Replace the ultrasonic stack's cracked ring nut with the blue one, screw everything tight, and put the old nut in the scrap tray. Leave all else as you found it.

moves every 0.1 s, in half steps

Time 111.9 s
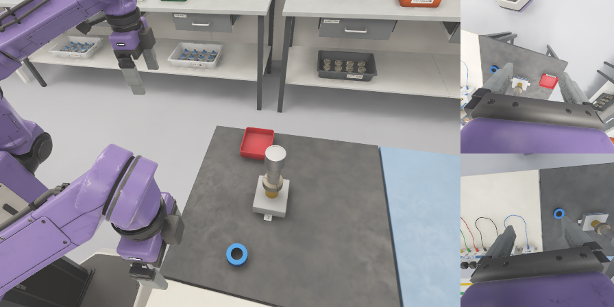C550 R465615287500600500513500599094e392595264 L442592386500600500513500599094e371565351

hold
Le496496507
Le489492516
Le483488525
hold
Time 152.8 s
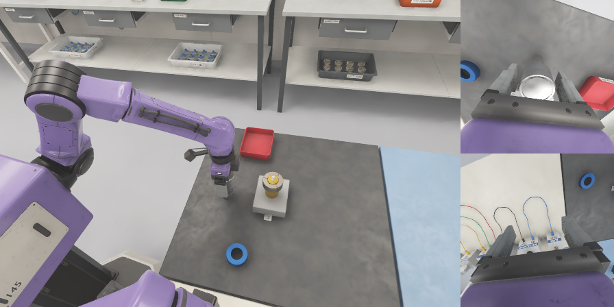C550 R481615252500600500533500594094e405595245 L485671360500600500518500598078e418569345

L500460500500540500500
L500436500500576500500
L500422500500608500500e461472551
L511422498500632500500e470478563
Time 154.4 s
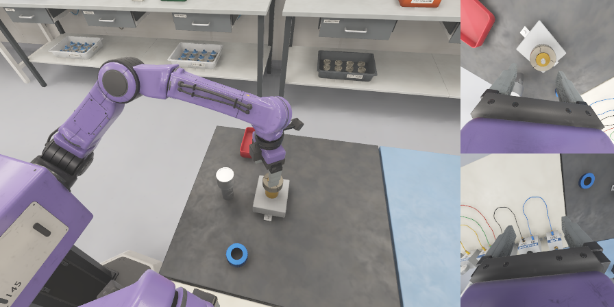C550 R481615252500600500533500594094e405595244 L517655356499600501524501403078e437584374

L531566496498652500500
L515566499498634500500
L505558497498604498500e515542534
Re500500500 L500540498498568498500e508530528
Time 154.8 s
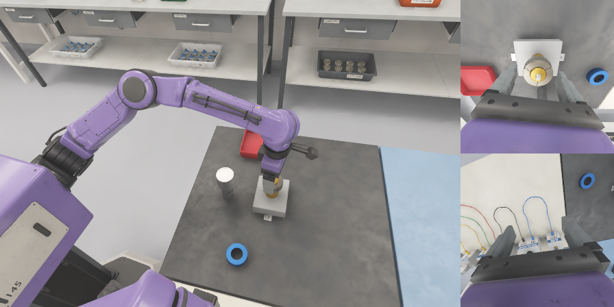C550 R481615252500600500533500594094e405595245 L521664356499600500453500412078e442593378

L500522498498538498500e504520521
Re498496498 Le502510511
L498502498500506500500
hold
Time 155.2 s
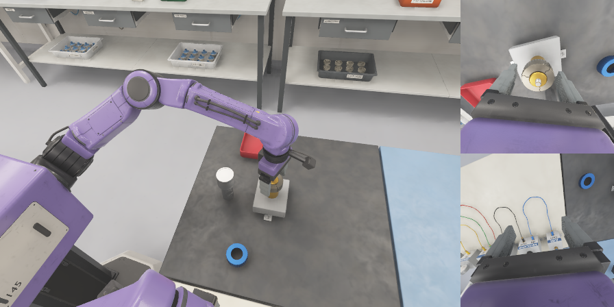C550 R481615252500600500533500594094e405595245 L521667356500600500439500421078e442596381

hold
L500500500
L500500500500500500460
L500500500500500500460
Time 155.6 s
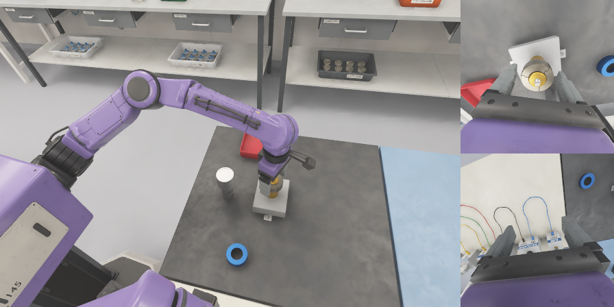C550 R481615252500600500533500594094e405595245 L521667356500600500439500421074e442596381

L500500500500500500460
L500500502500500500490
L500500502500474500490
L500500500500426500490
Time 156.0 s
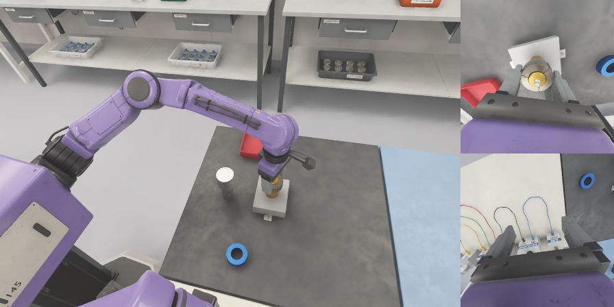C550 R481615252500600500533500594094e405595245 L521667356500600500439500421059e442596381

L500500500500382500500
L500500500500352500500
L500500500500340500500
L500500500500336500500
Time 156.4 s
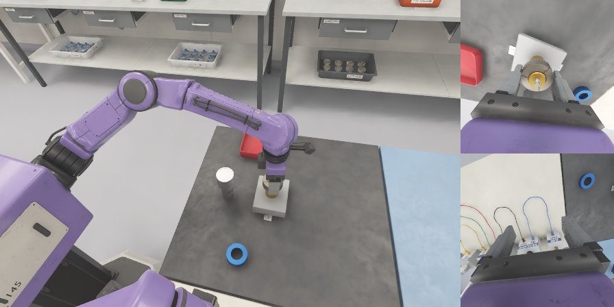C550 R481615252500600500533500594094e405595245 L521667356500600500504500400059e442592376

L500500500502336500500
L500500500502336500500
L500500500500336500500
L500500500500336500500
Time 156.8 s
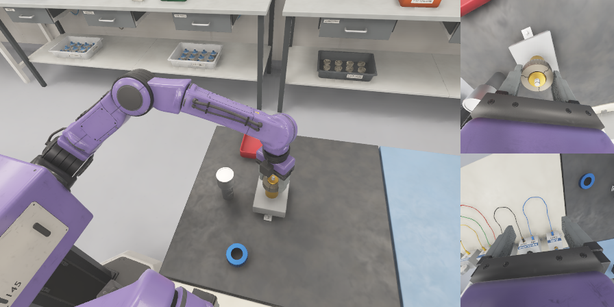C550 R481615252500600500533500594094e405595245 L521667356500600500579500439059e441589370

L500500500500336500500
L500500500500336502500
L500500500500334502500
L500500500500334502500
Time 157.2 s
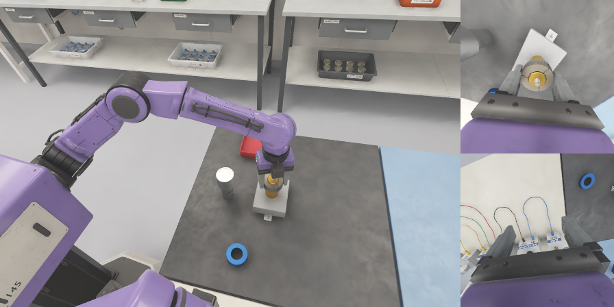C550 R481615252500600500533500594094e405595245 L521667356500600500598500521059e441587363

L502500498500336502500
L502500498500336502500
L502500498500336502500
L502500500500336502500
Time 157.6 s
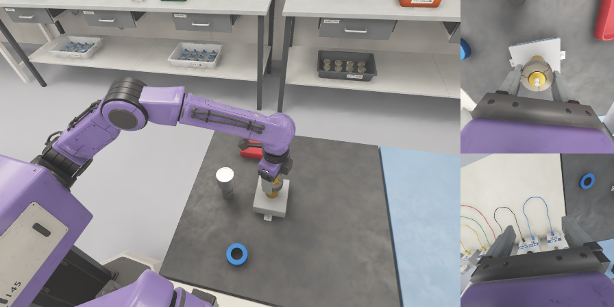C550 R481615252500600500533500594094e405595245 L521667356500600500546500589059e440587356

L502500500500336500500
L502500500500336500500
L502500500500336500500
L502500500500336500500
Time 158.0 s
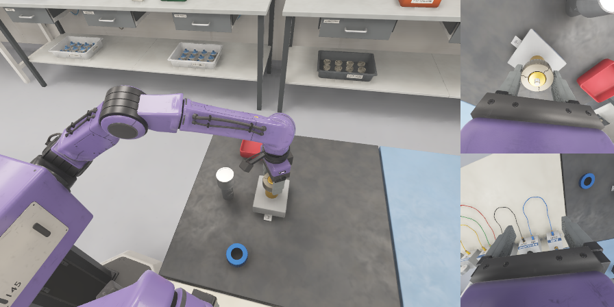C550 R481615252500600500533500594094e405595245 L521667356500600500462500592059e440588350

L502500500500336500500e502512462
L502500500500336500500
L502500500500336500500
L502500500500334500500
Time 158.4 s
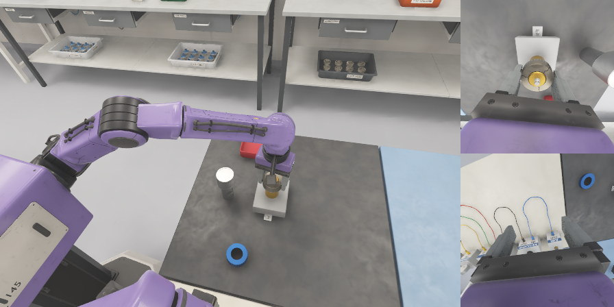C550 R481615252500600500533500594094e405595244 L521667356500600500405500530059e441590345

L502500502500334500500
L502500502502336500500
L502500502502336500500
L502500502502336500500e501516474
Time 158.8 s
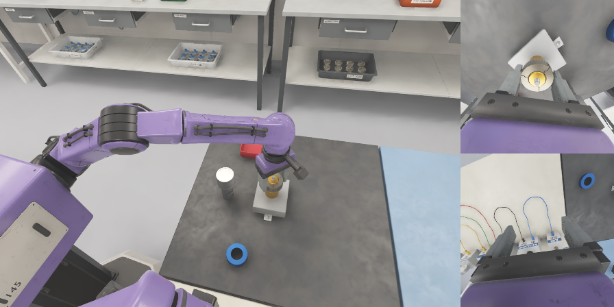C550 R481615252500600500533500594094e405595244 L521667356500600500416500446059e441591341

L500500502500362500500
L500500502500408500500
hold
hold
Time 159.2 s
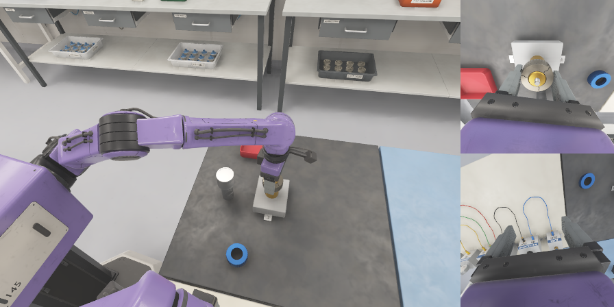C550 R481615252500600500533500594094e405595244 L521666356500600500461500408059e441593339

hold
hold
hold
L500500500500500500513
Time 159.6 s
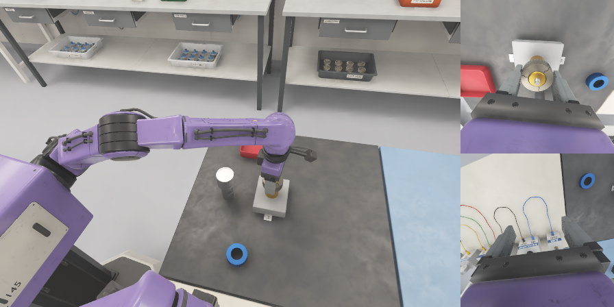C550 R481615252500600500533500594094e405595244 L521666356500600500463500407059e441593338

hold
hold
L500500500
L500500500500526500500
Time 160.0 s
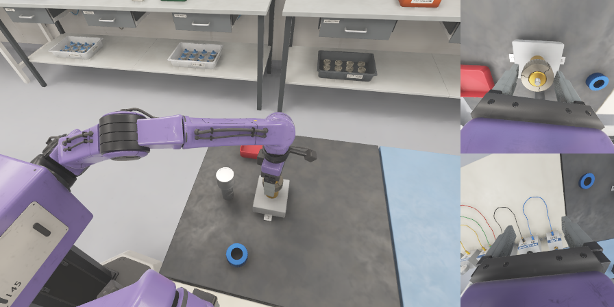C550 R481615252500600500533500594094e405595244 L521667356500600500463500407072e441593339

L500500500500574500500
L500500500500620500500
L500500500500648500500e499492516
L500500500500660500500
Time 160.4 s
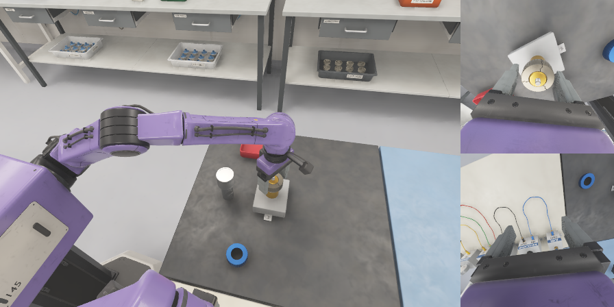C550 R481615252500600500533500594094e405595244 L521667356500600500417500444072e441592341

L500500500500666500500
L500500500500668500500
L500500500500668500500
L498500500500668500500
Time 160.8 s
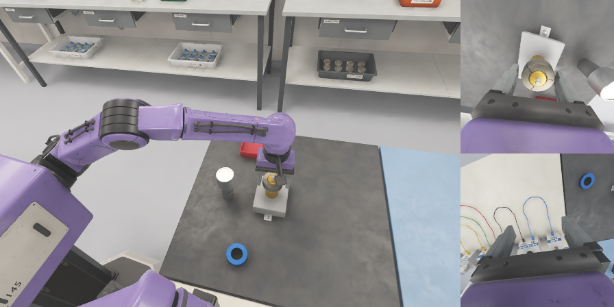C550 R481615252500600500533500594094e405595245 L521667356500600500404500528072e441590344

L498500500500668500500
L500500500500668500500e499492526
L500500500500668500500
L500500500500668500500
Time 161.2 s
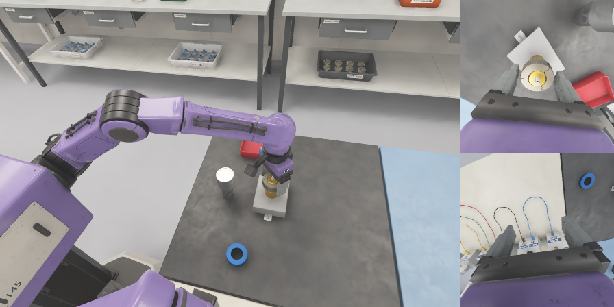C550 R481615252500600500533500594094e405595245 L521667356500600500462500593072e441589349

L500500500500668500500
L500500500500668500500
L500500500500666500500
L500500500500666500500
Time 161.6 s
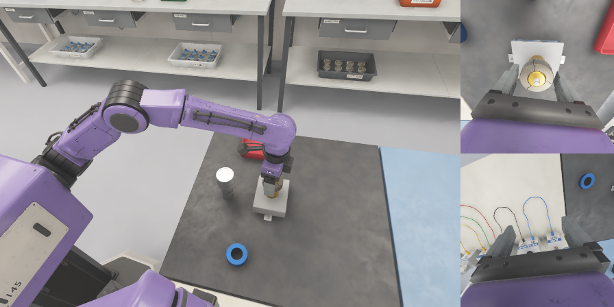C550 R481615252500600500533500594094e405595245 L521667356500600500548500588072e441588355

L500500500500668500500
L500500498500668500500
L498500498500668500500
L500500500500668500500
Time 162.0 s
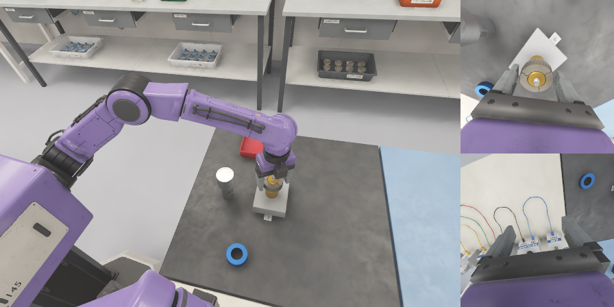C550 R481615252500600500533500594094e405595245 L521667356500600500598500517072e441588362

L500500500500668500500
L500500500498668500500
L500500500498666500500
L500500500500666500500
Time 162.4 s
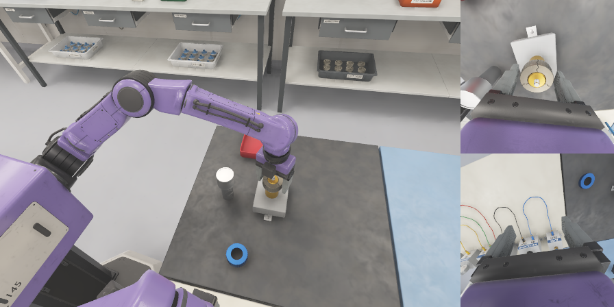C550 R481615252500600500533500594094e405595245 L521667356500600500575500434072e442590370

L500500500500666498500
L500500500500668500500
L500500500500668500500
L500498500500642500500
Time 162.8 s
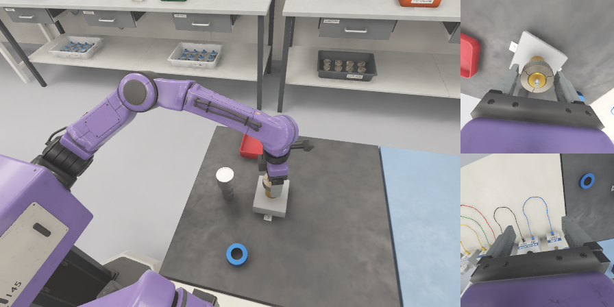C550 R481615252500600500533500594094e405595245 L521667356500600500496500400072e442593376

L500498500498594500500
hold
hold
hold
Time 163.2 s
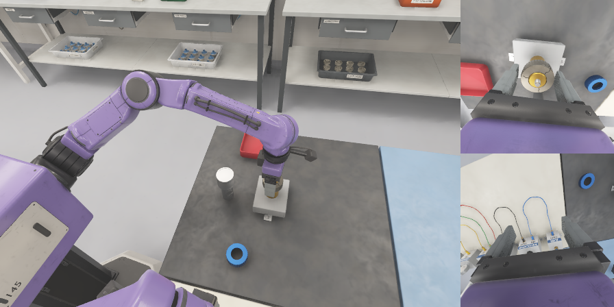C550 R481615252500600500533500594094e405595245 L521667356500600500467500406072e442595379

hold
hold
L500500500500500500460
L500500500500500500460
L500500500500500500460
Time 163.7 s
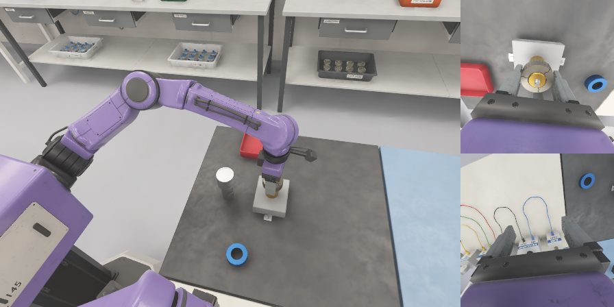C550 R481615252500600500533500594094e405595245 L521667356500600500467499406059e442595379

L500500500500500500490
L500500500500472500490
L500500500502426500490
L500500500502380500500
L500500500502352500500
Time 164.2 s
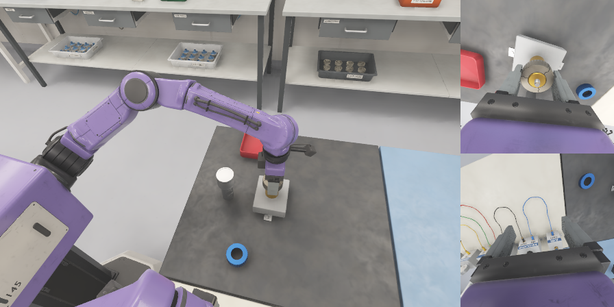C550 R481615252500600500533500594094e405595245 L521667356500600499495499400059e442594377

L500500500502338500500
L500500500502334500500
L500500500502332500500e495478446
L500500500502332500500
